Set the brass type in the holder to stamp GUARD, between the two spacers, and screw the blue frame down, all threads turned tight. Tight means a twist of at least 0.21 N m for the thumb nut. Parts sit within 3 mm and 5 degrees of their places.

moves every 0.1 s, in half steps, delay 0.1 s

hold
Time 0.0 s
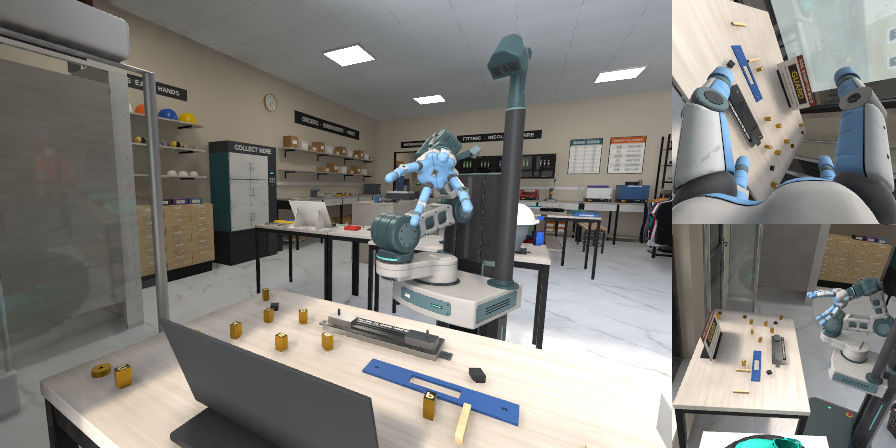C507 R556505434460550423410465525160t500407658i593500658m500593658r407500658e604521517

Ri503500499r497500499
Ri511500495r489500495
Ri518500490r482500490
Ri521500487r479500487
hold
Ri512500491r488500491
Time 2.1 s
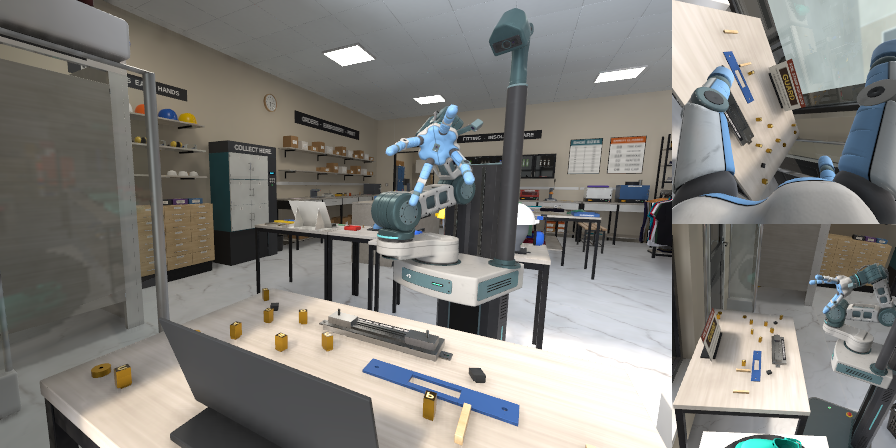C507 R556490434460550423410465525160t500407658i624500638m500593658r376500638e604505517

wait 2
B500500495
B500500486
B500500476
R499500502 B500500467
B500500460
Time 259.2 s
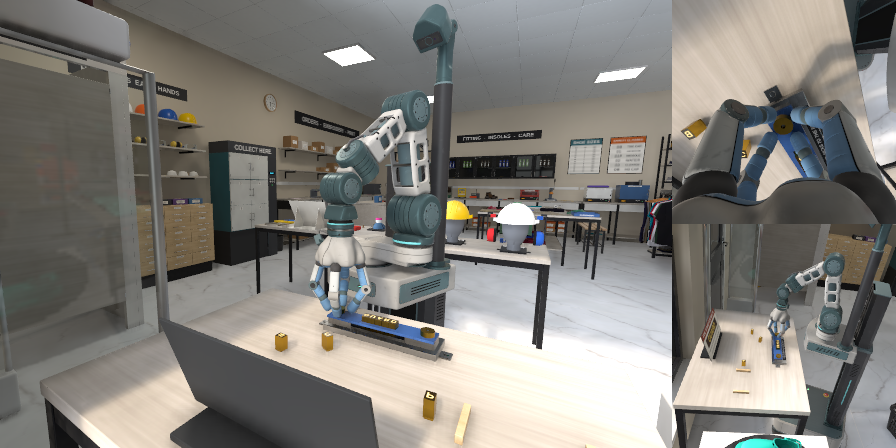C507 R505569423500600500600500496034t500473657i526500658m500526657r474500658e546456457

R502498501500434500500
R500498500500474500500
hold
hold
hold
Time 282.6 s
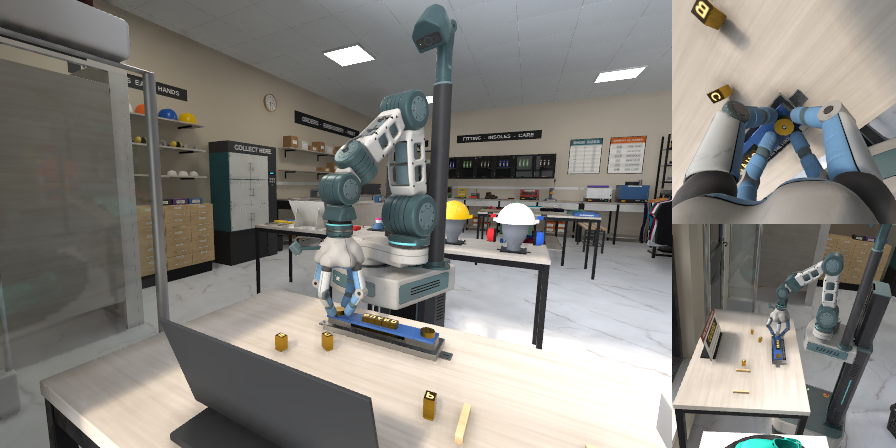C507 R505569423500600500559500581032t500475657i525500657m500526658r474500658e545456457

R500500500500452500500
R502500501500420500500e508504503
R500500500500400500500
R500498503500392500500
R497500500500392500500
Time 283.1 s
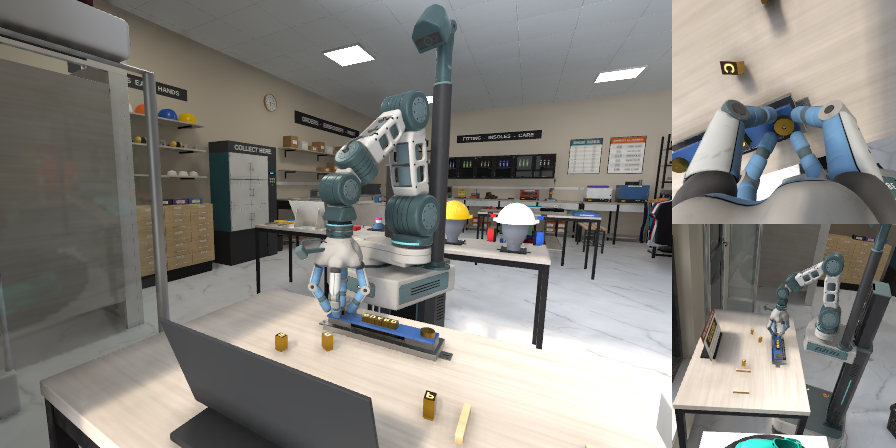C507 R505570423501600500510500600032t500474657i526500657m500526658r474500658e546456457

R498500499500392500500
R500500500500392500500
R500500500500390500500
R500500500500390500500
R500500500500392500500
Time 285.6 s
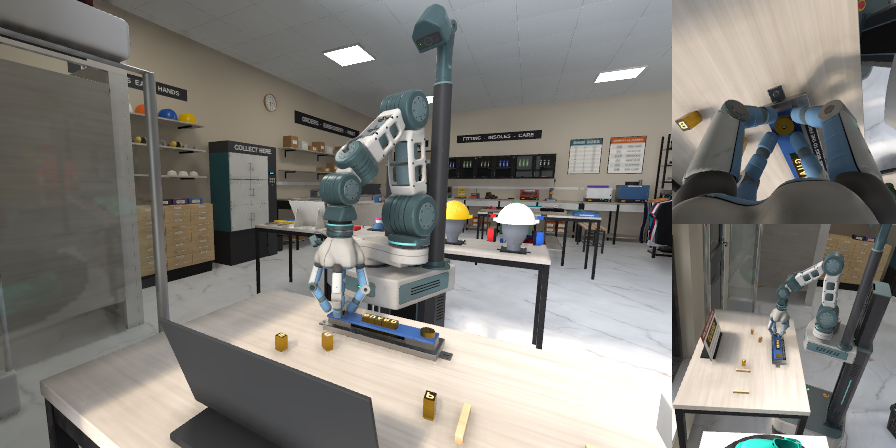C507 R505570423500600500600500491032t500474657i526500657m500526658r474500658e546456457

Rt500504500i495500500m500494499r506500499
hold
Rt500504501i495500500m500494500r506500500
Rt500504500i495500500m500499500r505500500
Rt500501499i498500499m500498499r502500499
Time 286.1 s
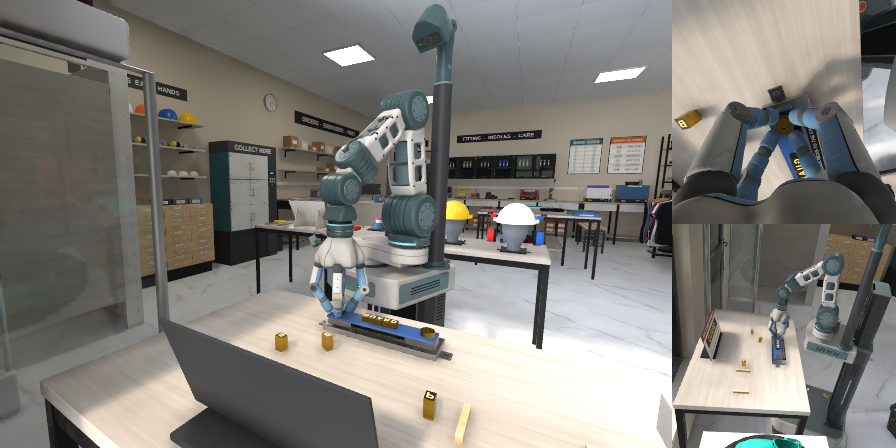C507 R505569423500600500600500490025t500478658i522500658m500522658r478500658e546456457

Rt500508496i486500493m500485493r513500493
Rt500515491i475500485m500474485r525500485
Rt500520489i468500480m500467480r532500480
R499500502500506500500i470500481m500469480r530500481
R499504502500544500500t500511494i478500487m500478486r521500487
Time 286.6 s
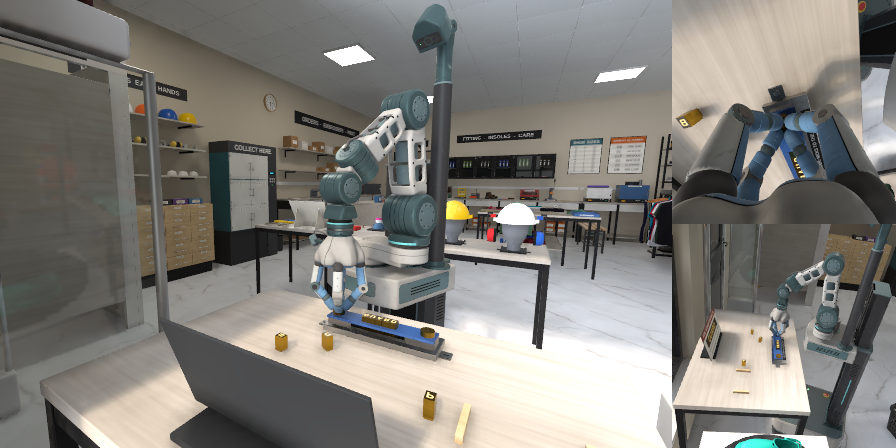C507 R505569423500600500600500490009t500485654i514500654m500514654r486500654e546456457

R499506502500584500500t500512494i477500486r522500486
R499506502500606500500t500513493i476500485m500476485r523500485
R499506502501610498500
R499506502501612498500
R499506502500612500500
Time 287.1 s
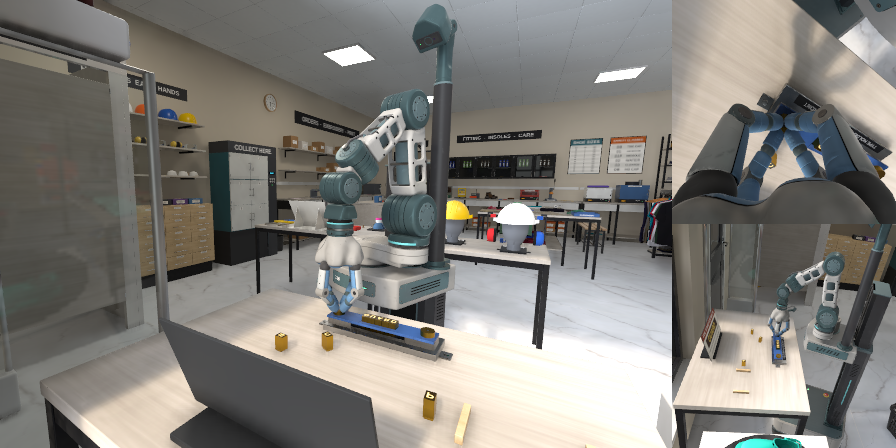C507 R505569423500600500564500423009t500486654i514500654m500514654r486500654e546456457

R499506502500612500500
R499506502500610500500
R499506502500610500500
R499506502500610500500
R500506500501612498500
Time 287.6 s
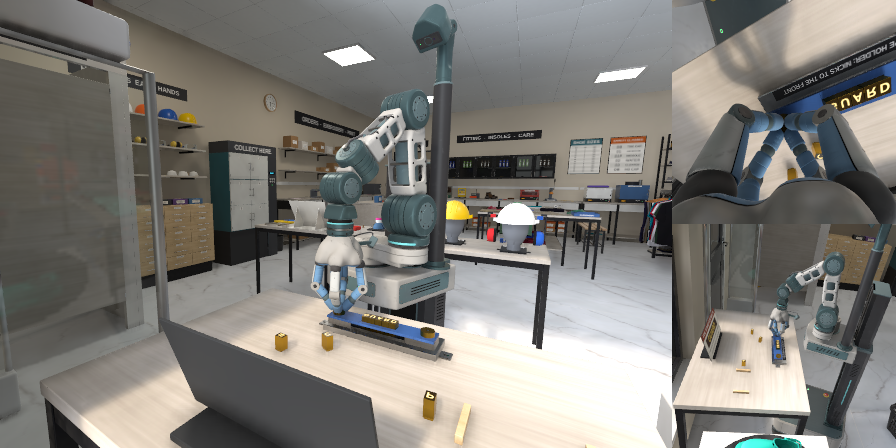C507 R505569423500600500461500408009t500485654i514500654m500514654r486500654e546456457

R500504500501612498500
R500504500500610500500e506506499
R500504500500610500500
R500504500500612500500
R500504500500612500500
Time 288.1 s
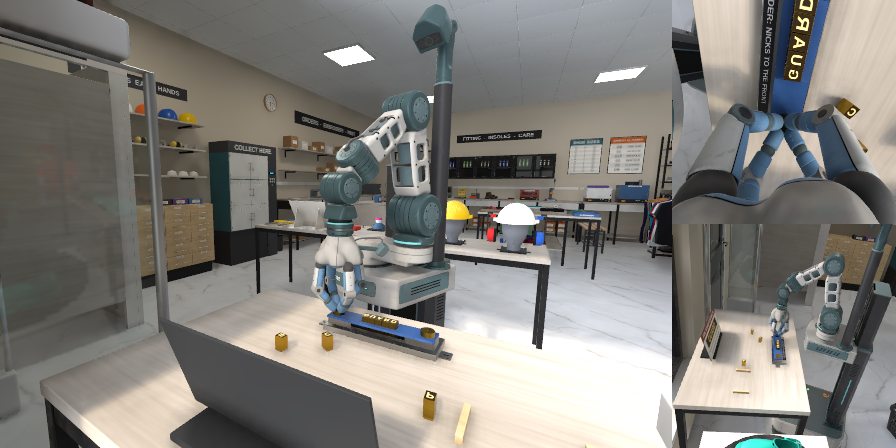C507 R505569423500600500404500472009t500485654i514500654m500514655r486500654e546456457

R500504500500610500500
R500504500500610500500
R500504500500612500500
R500504500500612500500
R500504500500612500500
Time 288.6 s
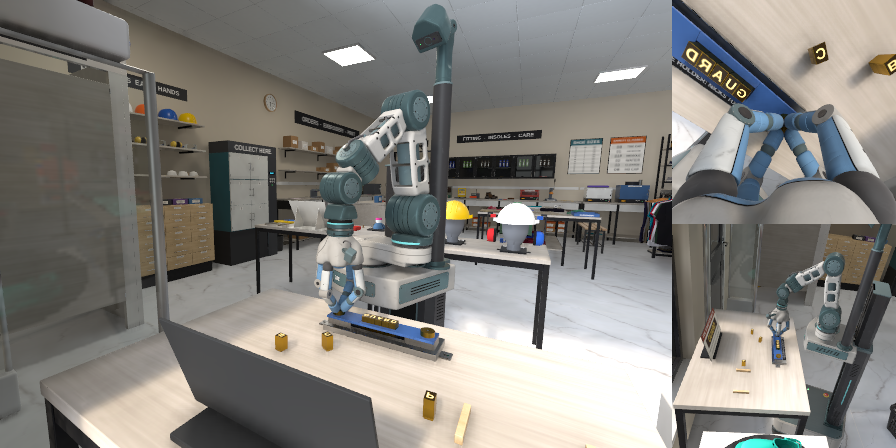C507 R505569423500600500423500564009t500485654i514500654m500514655r486500654e546456457

R500506500500614500500
R500506500500614500500
R500506500498614499500
R498508499498614499500
R498508499500608500500
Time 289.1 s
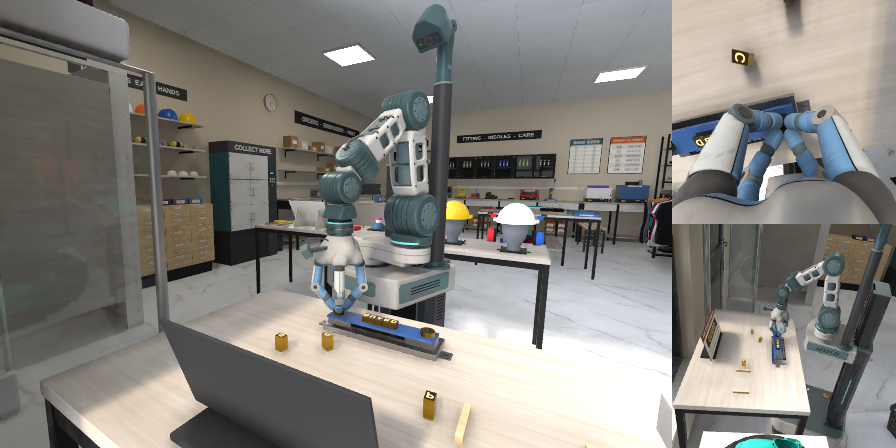C507 R505569423500600500511500599009t500485654i514500654m500513654r486500654e546456457

R500508497500570500500
R500508497499530502500
hold
hold
R500508497500504500500i477500485
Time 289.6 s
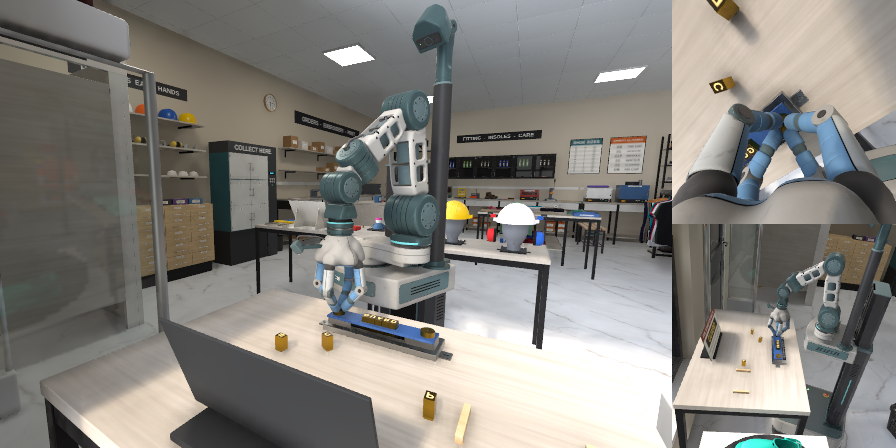C507 R505569423500600500549500587009t500485654i514500654m500513654r485500654e546456457

Rt500507495i485500490m500486490r516500490
Rt500495501i502500499m500503499r499500499
Rt500487503i514500503m500515503r486500503
R498506499t500485504i517500504m500518504r484500504
Rt500487503i518500504m500519504r482500504
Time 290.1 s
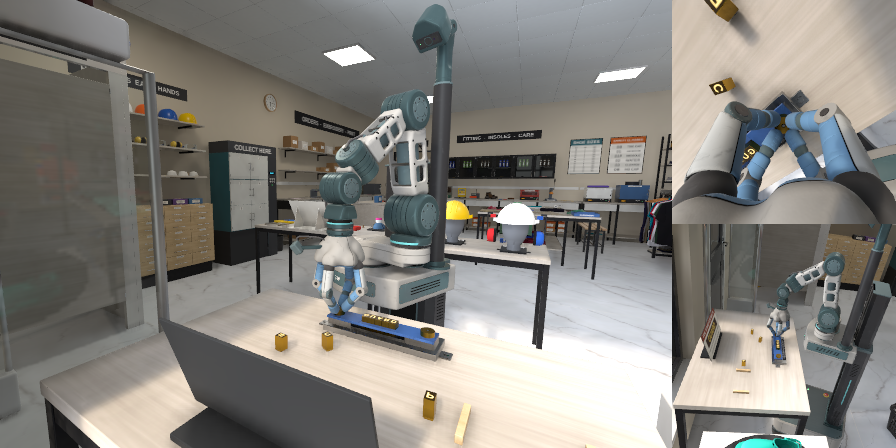C507 R505569423500600500550500587024t500477656i520500655m500519655r481500655e546456457

Rt500496501i508500502m500510502r491500502
Ri501500500m500502500r498500500
Rt500501500m500498500r502500500
Rt500501500r502500500
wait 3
R500488500t500488500i512500500m500512500r488500500
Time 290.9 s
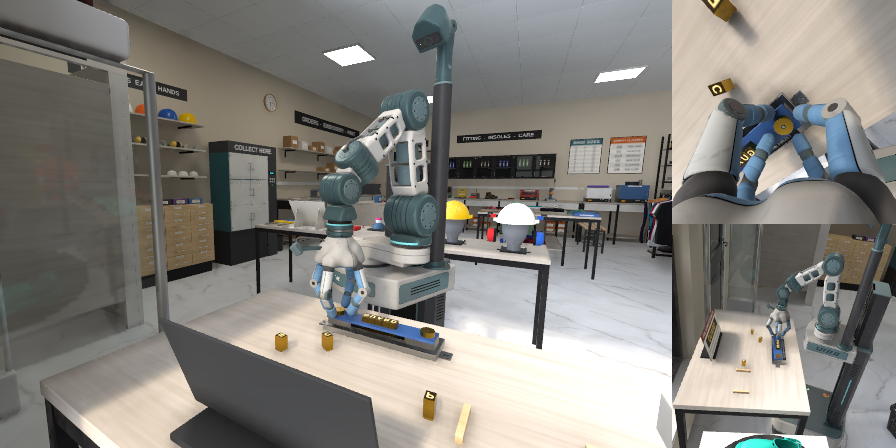C507 R505569423500600500550500586041t500470658i530500657m500530657r470500658e546456457

R500474500500498500500t500478500i521500500m500521500r478500500
R497450500500488500500i519500500m500519500
R492428501500476500500
R477410506500458500500
R464402509503442500500
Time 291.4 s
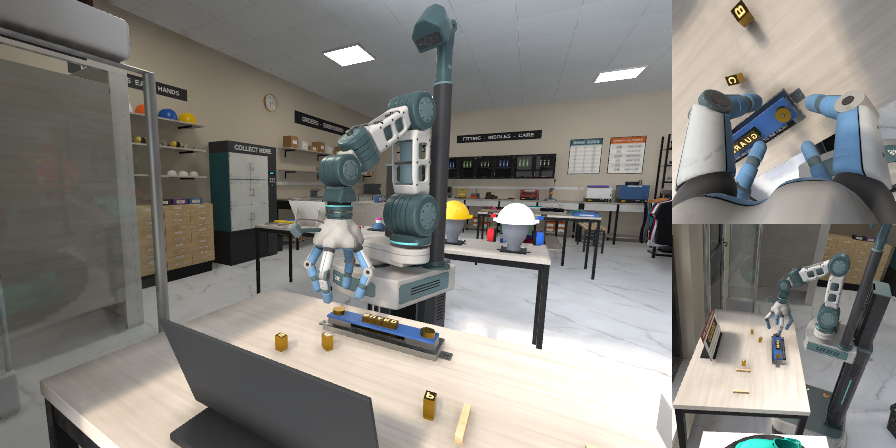C507 R503557423500600500539501592083t500449658i550500657m500550658r449500658e551455461

R456410511503432500500
R456426511501434498500
R467450509501448498500
R477468506500464500500
R489486502500482500500
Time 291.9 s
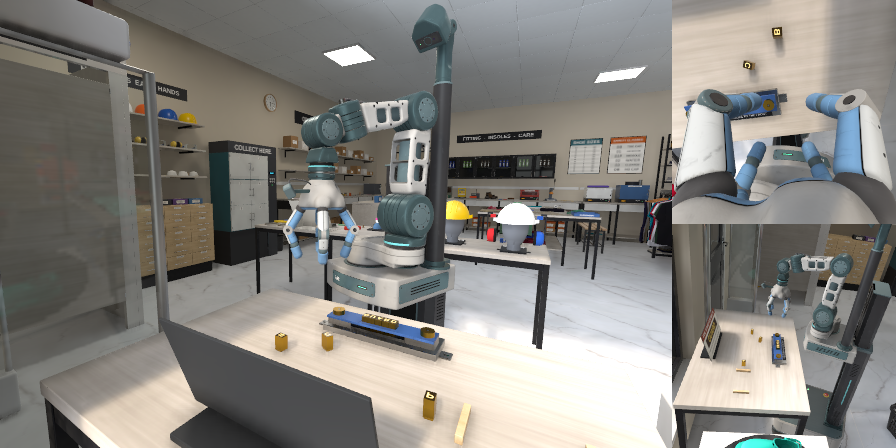C507 R494538425500600500488500599084t500448658i551500657m500551658r448500658e553455463

R496496502500494500500
R500500500
hold
hold
hold
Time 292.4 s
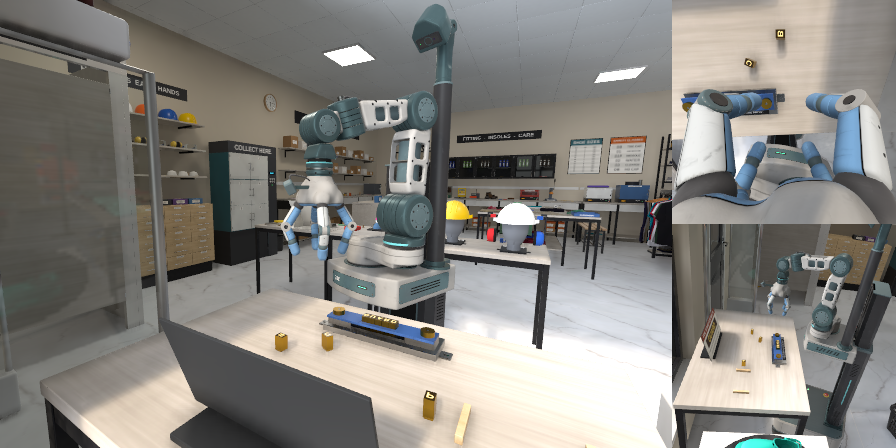C507 R493537425500600500483500599084t500448658i551500657m500551658r448500658e553455463

hold
hold
hold
hold
hold
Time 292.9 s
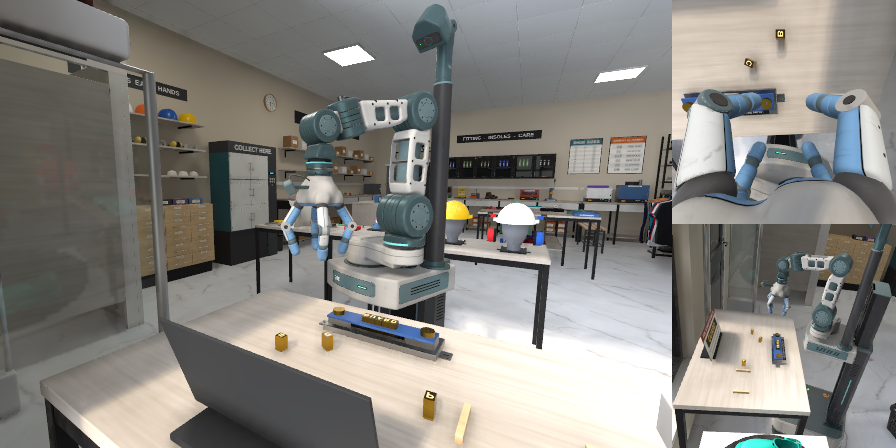C507 R493537425500600500483500599084t500448658i551500657m500551658r448500658e553455463

done
